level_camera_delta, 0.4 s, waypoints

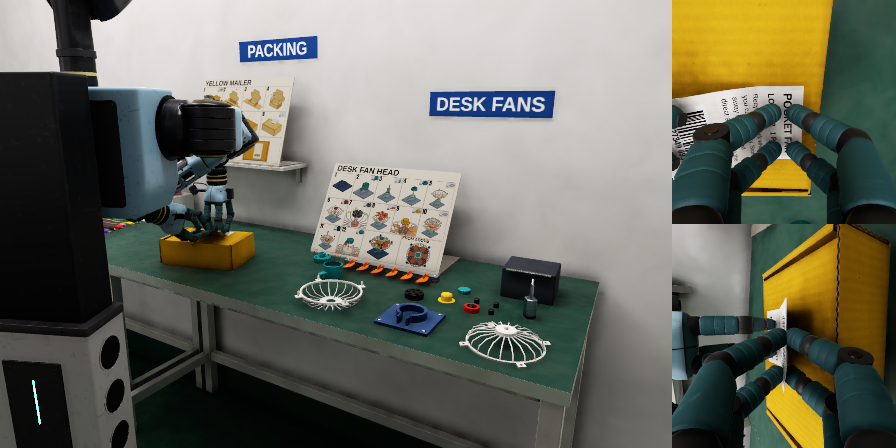R -381 348 1335, 54 47 70, -14 87 -48, 0, tips 19 -4 130, 19 8 130, -19 5 131, -19 -7 131. L -348 364 1416, 0 100 0, 26 0 96, 3, tips 18 9 131, 19 -10 131, -19 -10 131, -19 10 131. Base. Camera 455, 0 24 97, 100 0 0

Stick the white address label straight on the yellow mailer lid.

R500500500500500500505t500494500i500506500m500506500r500494500 L500507500500500500501t500502501i500500500m500499500r500500500 B500500500
